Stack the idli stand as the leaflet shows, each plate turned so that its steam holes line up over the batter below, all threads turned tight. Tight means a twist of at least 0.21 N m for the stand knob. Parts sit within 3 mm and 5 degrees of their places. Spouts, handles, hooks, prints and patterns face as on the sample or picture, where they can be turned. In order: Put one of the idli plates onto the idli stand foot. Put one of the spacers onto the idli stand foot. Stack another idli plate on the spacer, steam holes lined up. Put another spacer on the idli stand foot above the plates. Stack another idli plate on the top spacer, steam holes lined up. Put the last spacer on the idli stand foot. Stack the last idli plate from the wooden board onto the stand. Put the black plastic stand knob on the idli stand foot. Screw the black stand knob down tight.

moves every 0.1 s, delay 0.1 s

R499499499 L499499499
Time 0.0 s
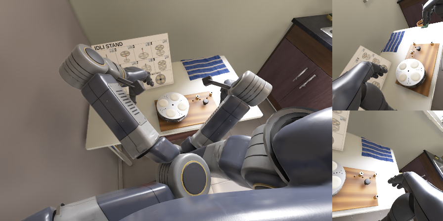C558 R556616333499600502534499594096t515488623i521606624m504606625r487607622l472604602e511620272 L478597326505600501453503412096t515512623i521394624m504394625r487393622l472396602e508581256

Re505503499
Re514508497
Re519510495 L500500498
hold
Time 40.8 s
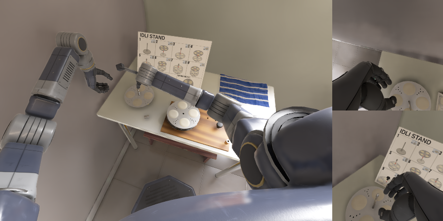C558 R464637372472596508511495599031t515524624i521570625m504570625r487571622l472573609e549603315 L428625367552576538567436537027t515474625i521432625m504433625r487432621l472430609e410585282

R502512480501495481500
R502513480501495481500e485492506
R502513480501495482500
R501513480501495482500
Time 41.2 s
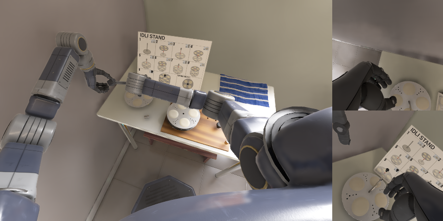C558 R466643364500600508501492600031t515524624i521570625m504570625r487571622l472573609e543600317 L428625367552576538567436537027t515474625i521432625m504433625r487432621l472430609e410585282

R501513480500495481500
R502513480500495481500
R502514480501495481500
R502515481501495482500
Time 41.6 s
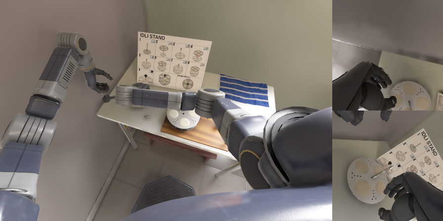C558 R468649356527596510491492599031t515524624i521570625m504570625r487571622l472573609e534599317 L428625367552576538567436537027t515474625i521432625m504433625r487432621l472430609e411585282

R501515482501495482500e476496497
R501518484500495481500
R501519486500495481500
R501521486501495482500
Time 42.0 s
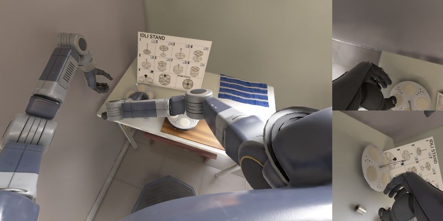C558 R469656349552584514482495598031t515524624i521570625m504570625r487571622l472573609e524599314 L428625367552576538567436537027t515474625i521432625m504433625r487432621l472430609e411586282

R501521487501495483500
R501517489501496486500
R501512492500497489500
R501507495500498494500
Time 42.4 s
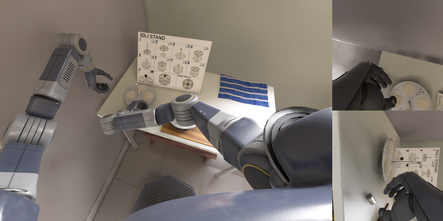C558 R470664344569569519474499597031t515524624i521570625m504570625r487571622l472573609e514600308 L428625367552576538567436537027t515474625i521432625m504433625r487432621l472430609e411586282

hold
R501500499500500500500
hold
hold
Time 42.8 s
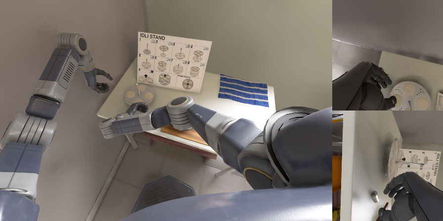C558 R470665344572567520473500596031t515524624i521570625m504570625r487571622l472573609e513600308 L428625367552576538567436537027t515474625i521432625m504433625r487432621l472430609e411586282

R500502501
R499505503t500504500i500497500m500496500r500495500l500496500
R499509503t500505500i500496500l500495500
R500512502t500505500i500496500m500496500r500495500l501495500
R500511500t500504500i500496500m500496500r500495500l501494500
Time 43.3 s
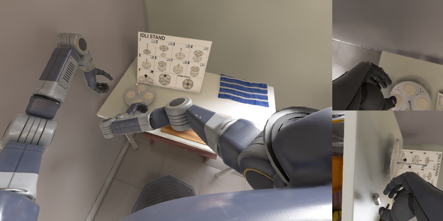C558 R470668345572567520474500596025t515527624i521567625m504567625r487566622l472569610e511601306 L428625367552576538567436537027t515474625i521432625m504433625r487432621l472430609e411586282

R501509499t500504500i500496500m500496500r500495500l500494500
R501505499t500504500i500496500m500496500r500495500l500494500
Rt500504500i500496500m500496500r500494500l500494500
R501500500t500504500i500496500m500496500r500494500l500494500
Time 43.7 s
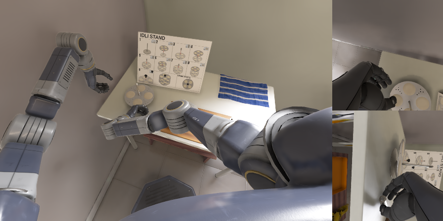C558 R469672345572567520473500596015t515532624i521562625m504562625r487560622l472562610e510602305 L428625367552576538567436537027t515474625i521432625m504433625r487432621l472430609e411586282

Rt500499500i499500500m500496500r500494500l500494500
Ri500501500m500496500r500494500l500494500
Rm500496500 L501499499
R501499499m500495500
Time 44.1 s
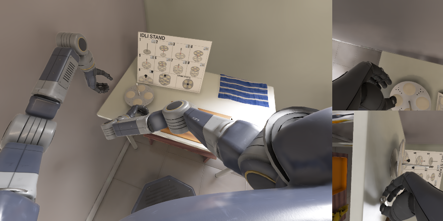C558 R469672345572567520473500596013t515531624i521562625m504557625r487553622l472554610e510602304 L428625367552576538567436537027t515474625i521432625m504433625r487432621l472430609e411586282

R501498499m500495500
R501494499t500504500i500499500m500500499r500502500l500502500
R501489499t501509498i500496499m500500499
R501480500i500495499m500500499r500501500l500501500
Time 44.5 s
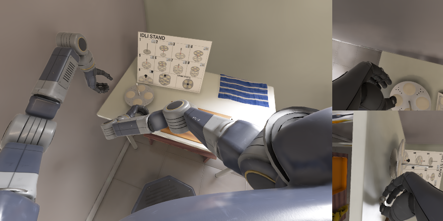C558 R469670345572567520473500596010t515533624i521561625m504554625r487552622l472554610e511601306 L428625367552576538567436537027t515474625i521432625m504433625r487432621l472430609e411585282

R501472500500500501500t501507498i500496499e507490514
R501466501500501504500t499501501i500497501m500497501r500498500l500498500
R501465503499502507500m500497501
R501470506499502512500t499500502i500497501
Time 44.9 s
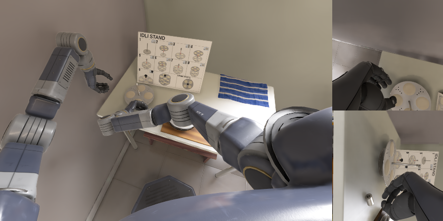C558 R469658346569570519474499597000t515539623i521557625m504552625r487552622l472554610e517597312 L428625367552576538567436537027t515474625i521432625m504433625r487432621l472430609e411585282

R501477507498502516500t500503501i500494500
R502481507498503516500t500504500
R501489504499502509500t501506498i499495498m500498499
Rt501510496i499494497m500497498
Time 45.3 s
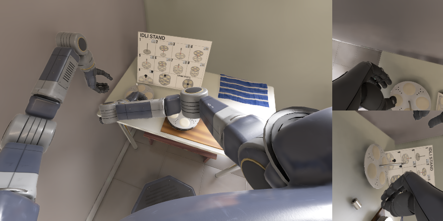C558 R469649348553583515478497597000t515541625i521552626m504551625r487551622l472553610e526597316 L428625367552576538567436537027t515474625i521432625m504433625r487432621l472430609e410585282

Rt501511496i499494498m500497499
Rt501505499i500497499m500499500
R501503498501501499500t501500500i500501500m500504501r500504500l500504500
R502507497502501497500t500489500i500512501m500508499r500508500l499508500
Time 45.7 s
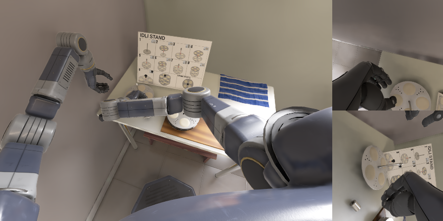C558 R468649349553584515478497598000t515542624i521552626m504550625r487551622l472553610e525597316 L428625367552576538567436537027t515474625i521432625m504433625r487432621l472430609e411585282

R501515495504502494500t500482500i500516500m500522502r500518500l500516500
R500522494506503492500t500483500i500517500m500516500
R501526493507504491500i500509499m500511500
R501526492507504490500r500504500l501506499
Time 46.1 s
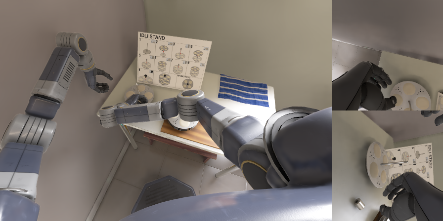C558 R469657347561577518481492598028t515526624i521569626m504569626r487568622l472568610e517599311 L428625367552576538567436537027t515474625i521432625m504433625r487432621l472430609e410585282

R501523493507504491500
R501519494506503493500l500503500
R501512497504501496500
R502505498
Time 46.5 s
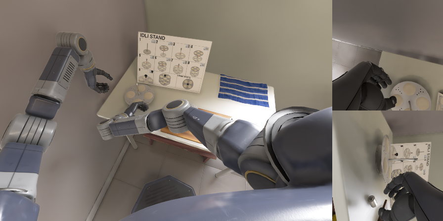C558 R470666345572567521485485598032t515524624i521571625m504571625r487571622l472573609e508601303 L428625367552576538567436537027t515474625i521432625m504433625r487432621l472430609e411585282

R502501499500500500500
hold
hold
hold
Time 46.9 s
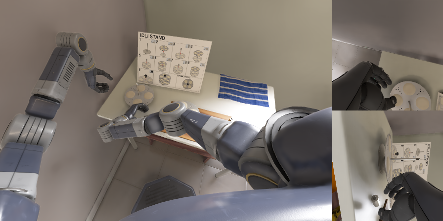C558 R470667344572566522485484598032t515523624i521571625m504571625r487571622l472573609e508601302 L428625367552576538567436537027t515474625i521432625m504433625r487432621l472430609e411585282

R501503500
R502506501t500504500i500496500m500496500r500495500l500496500
R503509501499500500500i500495500m500495500r500494500l500495500
R502510500t500504500i500495500m500495500r500494500l500495500
R501509499t500503500i500495500m500495500r500494500l500495500
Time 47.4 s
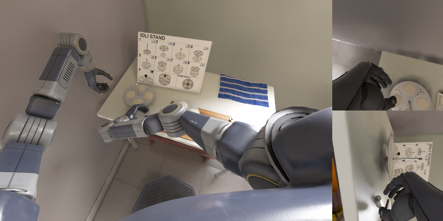C558 R470670345572566521485485598025t515527624i521567625m504567625r487566622l472569609e506602300 L428625367552576538567436537027t515474625i521432625m504433625r487432621l472430609e411585282

R501507499t500503500i500495500m500495500r500494500l500494500
Rt500503500i500495500m500495500r500494500l500494500
R501501500t500503500i500495500m500495500r500494500l500494500
Rt501504500i500494500m500495500r500494500l500494500
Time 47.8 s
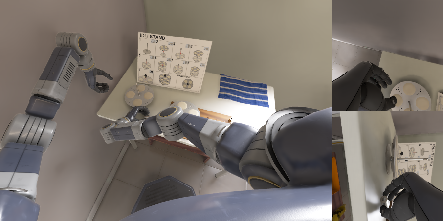C558 R470672345572566521485485598016t514530624i521562626m504561625r487559622l472562609e505603299 L428625367552576539567436537027t515474625i521432625m504433625r487432621l472430609e411585282

Ri500493500m500495500r500494499l501494500
Rt501499500i500498499m500495500r501495499l501494500
Rm500494500
Rt501504499i500494498m500499499r500497500l500496500
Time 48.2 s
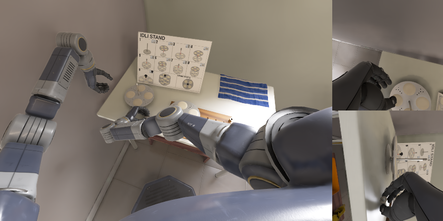C558 R470672345572566521485485598012t515530624i521559626m504555626r488552621l473555610e505603299 L428625367552576538567436537027t515474625i521432625m504433625r487432621l472430609e411585282

Rt501509498i500492498
Rt502514497i500490498m500499498
Rt502514496i500490497m500497498
R502499498
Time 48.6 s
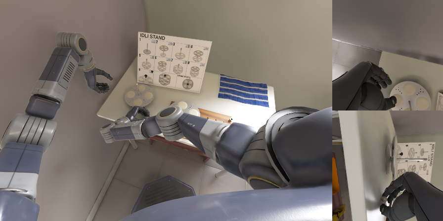C558 R470672345572566521485485598010t514532624i521558626m504556625r487549621l472552610e505603299 L428625367552576539567436537027t515474625i521432625m504433625r487432621l472430609e411585282

R502497499
R502491499i499489497
R501484500t501508498i499491497m500498499
R501480499
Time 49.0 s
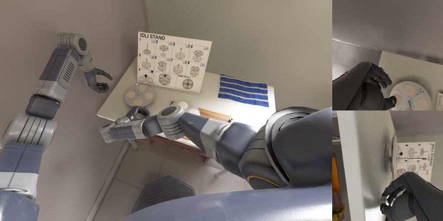C558 R470670345572566521485485598009t514533624i521559627m504555625r487549621l472552610e507602301 L428625367552576538567436537027t515474625i521432625m504433625r487432621l472430609e411585282

R502480499e505493511
R502486499t502509498m500499500e502493508
R501494500t502508498i500493498e499497503
Rt502507498i500494498m500500501
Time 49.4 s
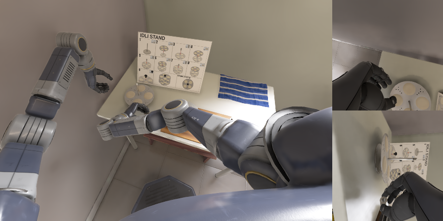C558 R470663345572566521485485598009t514532624i521558626m504554625r487549621l472552610e509600305 L428625367552576539567436537027t515474625i521432625m504433625r487432621l472430609e411586282

hold
Ri499493498
R501499499
R501498499
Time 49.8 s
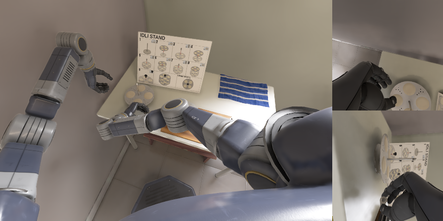C558 R470663345572566521485485598010t514532624i522558627m504554625r487549621l472552610e509600305 L428625367552576538567436537027t515474625i521432625m504433625r487432621l472430609e411585282

R501494499
R501489500
R501482501500500503500
R501477503499500507500
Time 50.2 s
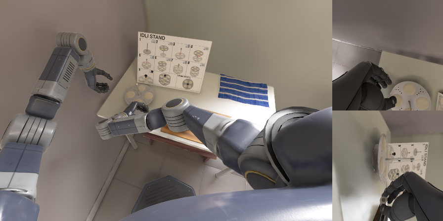C558 R470660345572567521485485598010t514532624i522558627m504554625r487549621l472552610e511599307 L428625367552576538567436537027t515474625i521432625m504433625r487432621l472430609e411585282

R501476505498501512500
R501478508498501516500
R501478509498501518500t503507499
R501479508498501518500
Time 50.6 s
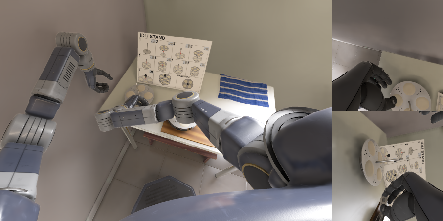C558 R469651348557580519489485598010t514532624i522558627m504554625r487549621l472552610e522598314 L428625367552576538567436537027t515474625i521432625m504433625r487432621l472430609e411585282

R501479508498501518500e526497511
R501480509498501518500
R501480509498501518500
R501480508497501518500
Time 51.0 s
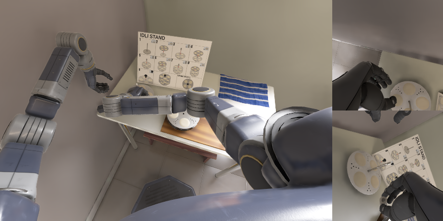C558 R468642352533593515494486599010t515531625i521558627m504554625r487549621l472552610e533598318 L428625367552576538567436537027t515474625i521432625m504433625r487432621l472430609e410585282

R501480508497500518500
R501480508498500518500
R501480509498501518500e522503499
R501481509498501518500e521503498
